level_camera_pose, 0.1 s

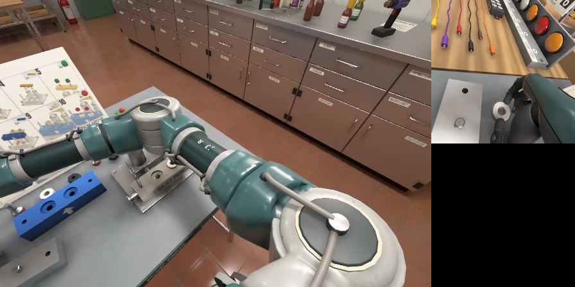R -487 471 80, 4 99 -16, -97 0 -24, 15, tips 17 25 107, 17 66 108, 6 44 68, -10 40 61, -21 40 55. Base. Head -47 49. Camera 1346, 0 75 66, 100 0 0
R378618270504599484403500476015t500500500i500500500m500500500r500500500l500500500 B500500500 E500500

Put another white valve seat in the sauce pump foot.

R389611277503599484402500482001t500504498i501492497m500500497r500501497l500500499
